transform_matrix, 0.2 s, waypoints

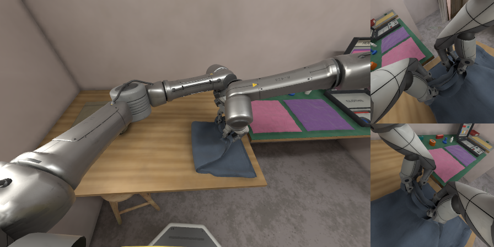R 522 -160 853, 4 31 -95, 48 -84 -25, 1, tips 18 46 133, 26 62 137, 7 64 136, -12 54 129. L 608 -154 852, -16 25 -96, 6 97 24, 1, tips 17 -39 134, 26 -55 136, 10 -58 136, -11 -48 129. Base. Head 3 48. Camera 136 2 1357, 67 3 -74, 5 -100 0
right matrix: 0.874 0.484 0.044 0.522 0.450 -0.839 0.305 -0.160 0.185 -0.247 -0.951 0.853; gripper: 0.001; thumb: 0.018 0.046 0.133; index: 0.026 0.062 0.137; middle: 0.007 0.064 0.136; ring: -0.012 0.054 0.129
left matrix: -0.986 0.056 -0.160 0.608 0.015 0.969 0.247 -0.154 0.169 0.241 -0.956 0.852; gripper: 0.001; thumb: 0.017 -0.039 0.134; index: 0.026 -0.055 0.136; middle: 0.010 -0.058 0.136; ring: -0.011 -0.048 0.129
base: 0.000 0.000 0.000
head: 0.049 0.830

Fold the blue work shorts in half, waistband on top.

right matrix: 0.874 0.484 0.042 0.523 0.449 -0.837 0.313 -0.175 0.187 -0.255 -0.949 0.844; gripper: 0.000; thumb: 0.024 0.086 0.109; index: 0.019 0.032 0.122; middle: 0.006 0.050 0.128; ring: -0.012 0.053 0.128
left matrix: -0.986 0.056 -0.156 0.609 0.014 0.967 0.254 -0.169 0.165 0.248 -0.955 0.844; gripper: 0.000; thumb: 0.024 -0.085 0.108; index: 0.017 -0.027 0.121; middle: 0.005 -0.041 0.127; ring: -0.011 -0.047 0.128
